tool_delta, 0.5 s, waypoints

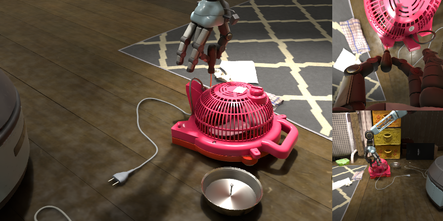R 143 491 1112, 4 100 2, -83 4 -56, 19, tips 0 -26 175, 30 100 175, 0 17 176, -30 94 176. Camera 707, 1 53 85, 100 -1 0

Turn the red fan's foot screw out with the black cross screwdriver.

R495501493502501550485t500515495i500500500m500478490
